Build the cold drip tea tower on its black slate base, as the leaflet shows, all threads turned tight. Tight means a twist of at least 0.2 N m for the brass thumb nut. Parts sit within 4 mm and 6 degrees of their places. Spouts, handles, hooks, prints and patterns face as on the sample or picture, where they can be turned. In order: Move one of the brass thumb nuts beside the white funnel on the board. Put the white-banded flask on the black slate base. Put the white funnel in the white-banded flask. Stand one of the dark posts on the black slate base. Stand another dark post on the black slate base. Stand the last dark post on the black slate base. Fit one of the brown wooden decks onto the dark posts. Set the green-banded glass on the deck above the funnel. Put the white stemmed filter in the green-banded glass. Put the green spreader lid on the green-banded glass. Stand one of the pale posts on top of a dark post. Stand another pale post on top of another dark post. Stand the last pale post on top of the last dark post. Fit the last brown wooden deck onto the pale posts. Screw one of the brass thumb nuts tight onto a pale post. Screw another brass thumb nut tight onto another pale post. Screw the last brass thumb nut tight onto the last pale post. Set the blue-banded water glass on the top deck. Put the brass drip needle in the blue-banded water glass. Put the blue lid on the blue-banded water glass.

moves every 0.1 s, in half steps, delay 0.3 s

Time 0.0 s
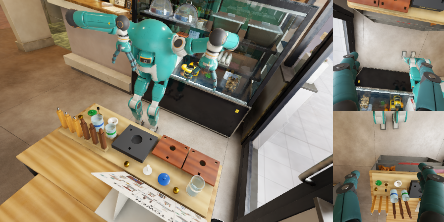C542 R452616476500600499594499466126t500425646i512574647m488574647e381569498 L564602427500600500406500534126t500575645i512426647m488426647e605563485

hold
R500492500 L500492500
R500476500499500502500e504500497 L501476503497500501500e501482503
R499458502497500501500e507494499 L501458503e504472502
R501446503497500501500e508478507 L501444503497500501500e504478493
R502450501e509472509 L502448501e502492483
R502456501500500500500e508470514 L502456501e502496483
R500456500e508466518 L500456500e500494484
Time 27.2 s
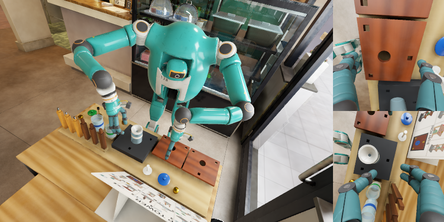C542 R469638369534593484483490402049t500467645i512533646m488533647e409587440 L536670369501600500457501410126t500575645i512426646m488426646e608607384

R438506493497516471500
R447516494497516471500
R459528496497514471500
R474536497499512477500e502528517
R489532499500508487500
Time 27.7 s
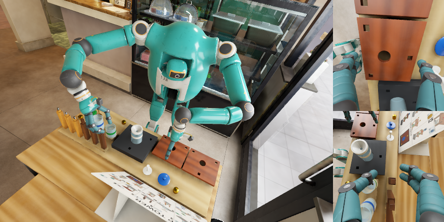C542 R450638366555579474465494407049t500466645i512533646m488533647e403590454 L536670369501600500457501410126t500575645i512426646m488426646e608607384

R497522501500502496500
R502512501
hold
hold
R500500500
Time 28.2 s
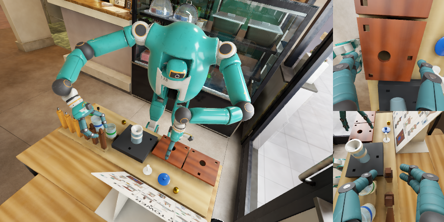C542 R445645366564570469458499409050t500466645i512533646m488533647e403596459 L536670369501600500457501410126t500575645i512426646m488426646e608607384

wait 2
R499508502498502499500t500505500i500495500m500495500
R499518502
R499524502m500495500
R499526502t500505500i500495500m500495500
R500522500t500505500i500495500m500495500
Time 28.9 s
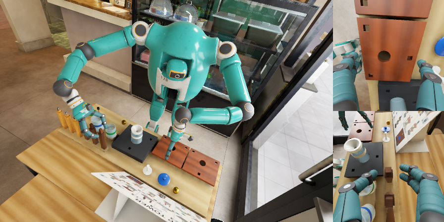C542 R445647366564570468457499410046t500468645i512531646m488531647e403597459 L536670369501600500457501410126t500575645i512426646m488426646e608607384

R500512500t500505500i500495500m500495500
R500504500t500505500i500495500m500495500
Rt500505500i500495500m500495500
Rt500505500i500495500m500495500
Rt500505500i500495500m500495500
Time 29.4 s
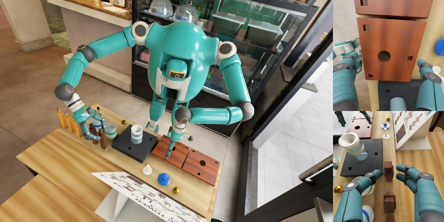C542 R445652366564570468457499410033t500474645i512525646m488525647e404600459 L536670369501600500457501410126t500575645i512426646m488426646e608607384

Rt500504500i500495500m500495500
Rt500504500i500495500m500495500
Rt500504500i500495500m500495500
Rt500501500i500499500m500499500
Rt500511496i500493497m500492497
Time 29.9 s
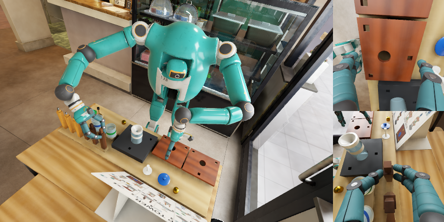C542 R445652366564570468457499410019t500482645i512517647m488517647e404600459 L536670369501600500457501410126t500575645i512426646m488426646e608607384

Rt500521490i500485493m500484493
Rt500528485i500479490m500478490
R500490500
R500474500i500479491m500478490
R503452499
R508432502
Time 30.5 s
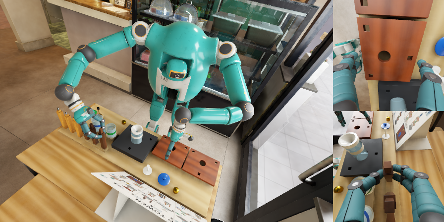C542 R445652366564570468457499410014t500484645i512515646m488515646e404600459 L536670369501600500457501410126t500575645i512426646m488426646e608607384

R523418508
R539412512e485454506
R559420516e487456502
R575432521
R586448526
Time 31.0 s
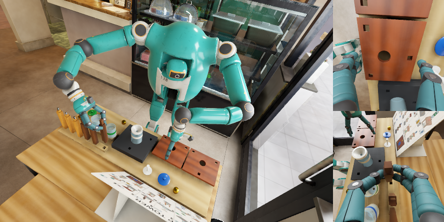C542 R448637367564570468457498410013t500484644i512515646m488515646e401593460 L536670369501600500457501410126t500575645i512426646m488426646e608607384

R590450526
R597462528
R598470529501498498500
R598482529
R598496529
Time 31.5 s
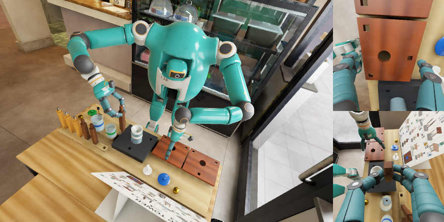C542 R471618374564570468457498410013t500484644i512515646m488515646e399585460 L536670369501600500457501410126t500575645i512426646m488426646e608607384

R593522526
R579550523
R557576517500498500500
R534590512e518548496
R517582507
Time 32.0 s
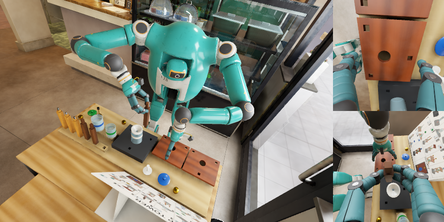C542 R495617381564570469458499409013t500484644i512515646m488515646e403586451 L536670369501600500457501410126t500575645i512426646m488426646e608607384

R505568503
R500548500
R500528500
R497514501
hold
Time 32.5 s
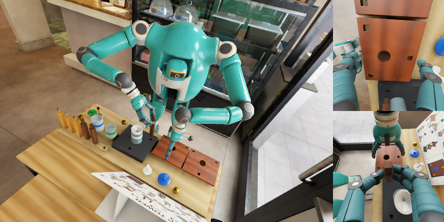C542 R504639384565570470458499409013t500485644i512515646m488515646e408598449 L536670369501600500457501410126t500575645i512426646m488426646e608607384

hold
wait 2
R501506498499502502500
R502514496497504501500
R501518498497504501500
R500516500
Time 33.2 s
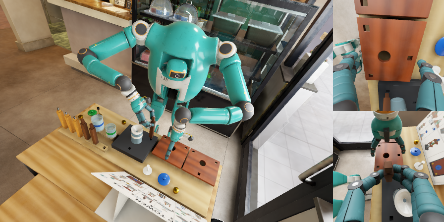C542 R504642384565570470458499409013t500485644i512515646m488515646e409601450 L536670369501600500457501410126t500575645i512426646m488426646e608607384

R500516500
R500516500
R499522502502500501500
R499524502
R499524502
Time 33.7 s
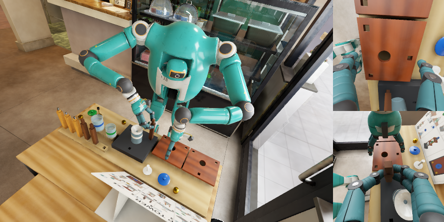C542 R504645384564570467456497410013t500485644i512515646m488515646e409603451 L536670369501600500457501410126t500575645i512426646m488426646e608607384

R499522502
R499520502
R499518502
hold
R497516501
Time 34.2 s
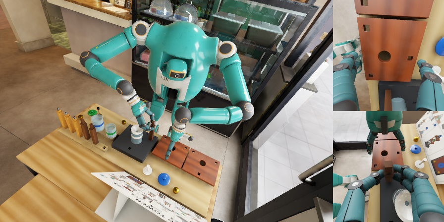C542 R505649383564570467456497410013t500485644i512515646m488515646e410605451 L536670369501600500457501410126t500575645i512426646m488426646e608607384

R497510501
R497504501t500525488
hold
R500504500
hold
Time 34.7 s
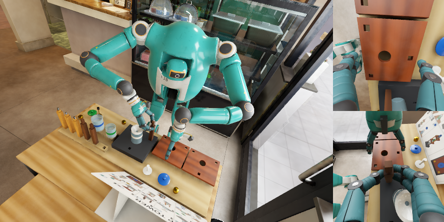C542 R504649383564570467456497410013t500485644i512515646m488515646e410605452 L536670369501600501457501410126t500575645i512426646m488426646e608607384

hold
Rt500519491i500483493m500483493
Rt500507497i500494498m500494498
R499502502t500499500i500501500m500501500
R499500502t500498500i500502500m500502500
R494494503t500497500i500503500m500503500
R485486508t500496500i500504500m500504500
R478476511t500487500i500512500m500512500
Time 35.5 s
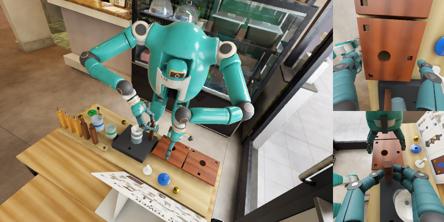C542 R504649384563570467456497410016t500483645i512516646m488516646e410605451 L536670369501600500457501410126t500575645i512426646m488426646e608607384

R475468512t500486500i500514500m500514500
R478462506500498500500i500512500m500512500
R474460497t500494500
R451462489
R423470483
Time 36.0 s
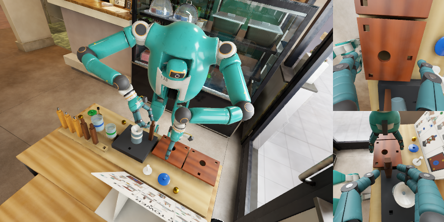C542 R499643386563570467456497410041t500470645i512528646m488528647e406600454 L536670369501600500457501410126t500575645i512426646m488426646e608607384

R406480481
R399488481501500498500
R397492480
R398492478
R398492478
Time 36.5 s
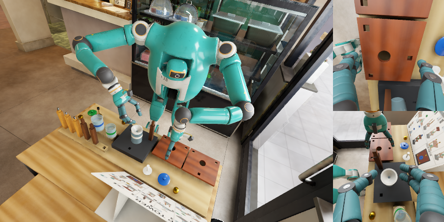C542 R481634382563570468457497410049t500466645i512533646m488533647e400590461 L536670369501600500457501410126t500575645i512426646m488426646e608607384

R400492479e494484511
R399492481502500501500
R400496479
R412518482
R429540484501500498500
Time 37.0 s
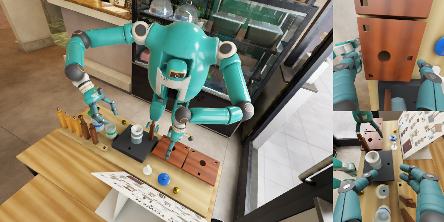C542 R455632377564570468457498410049t500466645i512533646m488533647e397586468 L536670369501600500457501410126t500575645i512426646m488426646e608607384

R457554490
R481558497
R495546502
R500528500
R500514500
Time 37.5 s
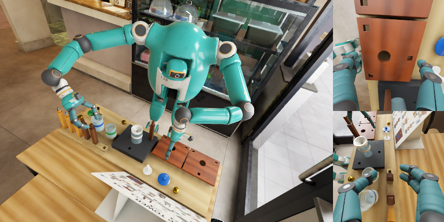C542 R434639372565569469457499410049t500466645i512533646m488533647e399590465 L536670369501600500457501410126t500575645i512426646m488426646e608607384

R500506500
hold
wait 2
R500508500t500504500i500495500m500495500
R500518500501502503500
R500524500m500495500
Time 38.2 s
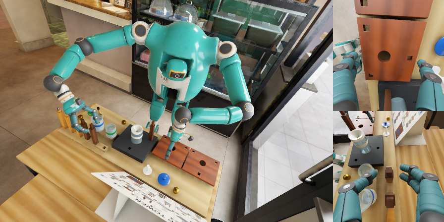C542 R433646372564570469457499410049t500466645i512533646m488533647e400593465 L536670369501600500457501410126t500575645i512426646m488426646e608607384

R500522500500500500500t500504500i500495500m500495500
R499520502t500504500i500495500m500495500
R500514500t500504500m500495500
Rt500504500i500495500m500495500
Rt500504500i500495500m500495500
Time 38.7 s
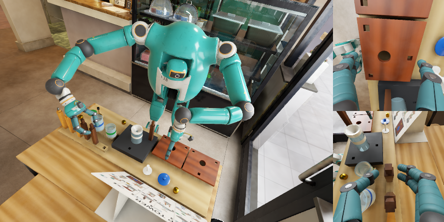C542 R433651372564570468456499410039t500471645i512527646m488527647e401595464 L536670369501600500457501410126t500575645i512426646m488426646e608607384

Rt500504500m500495500
Rt500504500i500495500m500495500
Rt500504500i500495500m500495500
Rt500504500m500495500
Rt500504500i500495500m500495500
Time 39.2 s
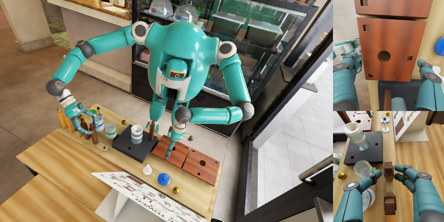C542 R433652372564570468456499410026t500477645i512520646m488520647e401596464 L536670369501600500457501410126t500575645i512426646m488426646e608607384

Rt500504500i500495500m500495500
Rt500499500m500500499
Rt500505498i500497498m500496498
R500500500t500516493i500489495m500488495
R500490500t500526488i500483492m500480492
R500478500t500527487i500480491m500479491
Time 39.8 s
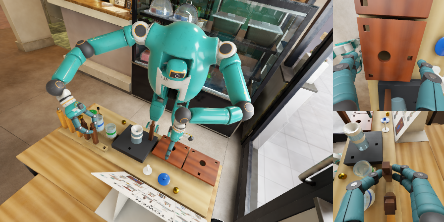C542 R433652372564570468456499410017t500480646i512515647m488515647e401596464 L536670369501600500457501410126t500575645i512426646m488426646e608607384

R504462500
R514452499m500478490e490470501
R541452492
R569464490500498500500
R587478486
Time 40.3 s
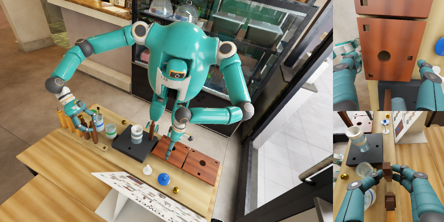C542 R433649372563570468456499410014t500483644i512514646m488514646e400594465 L536670369501600500457501410126t500575645i512426646m488426646e608607384

R596488486
R599494486501498498500
R598498487
R591500488e515506465
R579502489e515504465
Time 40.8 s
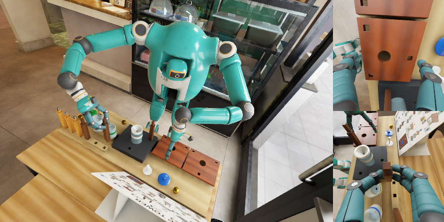C542 R452639369564571469457499410014t500483644i512514646m488514646e400591461 L536670369501600500457501410126t500575645i512426646m488426646e608607384

R559506491498498499500
R541510495
R522512498
R507514499
R500512500
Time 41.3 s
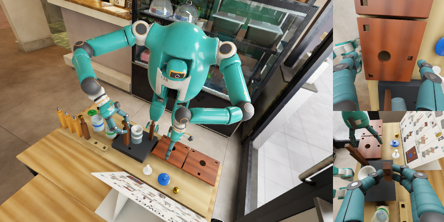C542 R475639367565570470458499409014t500483644i512514646m488514646e405594452 L536670369501600500457501410126t500575645i512426646m488426646e608607384

hold
hold
hold
hold
R497508496503500504500
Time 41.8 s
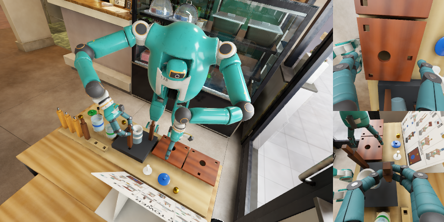C542 R478642366565570470459499409014t500483644i512514646m488514646e406596451 L536670369501600500457501410126t500575645i512426646m488426646e608607384

R497516494
R499516497501500503500
R500516500
R500516500
R500518500
R499520502
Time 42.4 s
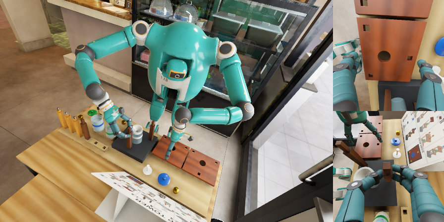C542 R478645366563572471459499409014t500483644i512514646m488514646e407596450 L536670369501600500457501410126t500575645i512426646m488426646e608607384

R499522502
R499522502
R499520502
R499518502
R499518502
